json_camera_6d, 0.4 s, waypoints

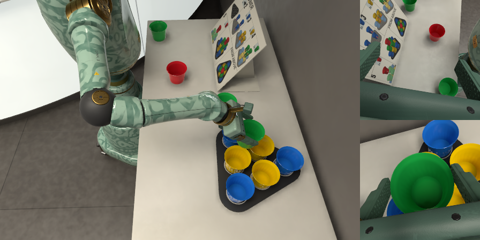R 233 32 838, 75 35 56, 1 84 -55, 87. L 40 -709 1015, 11 99 12, -99 10 8, 110. Base. Camera 899, -1 -55 -83
{"right": {"position": [0.233, 0.032, 0.838], "rotation": [0.660, -0.420, -0.623, 0.015, 0.836, -0.549], "gripper": 0.087}, "left": {"position": [0.040, -0.709, 1.015], "rotation": [-0.064, 0.127, -0.990, -0.992, 0.104, 0.077], "gripper": 0.110}, "base": [0.000, 0.000, 0.000]}

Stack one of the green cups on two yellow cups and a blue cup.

{"right": {"position": [0.232, 0.042, 0.853], "rotation": [0.660, -0.421, -0.622, 0.016, 0.836, -0.549], "gripper": 0.081}, "left": {"position": [0.040, -0.709, 1.016], "rotation": [-0.064, 0.126, -0.990, -0.992, 0.104, 0.077], "gripper": 0.110}, "base": [0.000, 0.000, 0.000]}
